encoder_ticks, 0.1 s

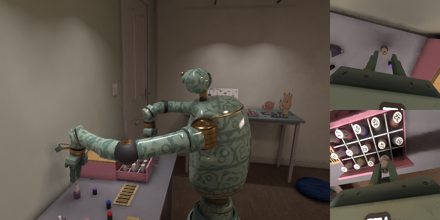R joints 95 32 -84 121 125 -117 -53, 408 -93 137, 0 1 -100, 1 -100 -1, 20. L joints 93 33 -80 63 108 -100 -120, 667 276 112, 16 0 -99, 1 -100 0, 37. Torso joints 252. Base. Camera 97 1113 661, 17 -96 -23, -98 -18 1
3127,2408,1097,3422,3476,719,1444,20,3107,2426,1140,2761,3272,906,686,37,252,0,0,2048

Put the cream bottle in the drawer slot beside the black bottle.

3126,2409,1097,3423,3474,720,1444,0,3108,2428,1129,2764,3267,921,684,37,252,0,0,2048
